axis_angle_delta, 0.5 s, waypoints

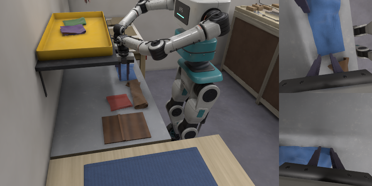R 486 -281 24, 10 -1 -99, -13 -99 0, 38. L 467 -68 25, 1 0 -100, -99 10 -1, 37. Base. Camera 657 1172 756, -19 -80 -56, -97 22 1

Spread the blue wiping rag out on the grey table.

right position: 0.0 0.0 -1.1; rotation: 0.02 0.00 -1.00 1.9
left position: 0.0 -0.2 -1.3; rotation: 0.72 0.18 -0.67 1.5
base: 0.0 0.0 0.0
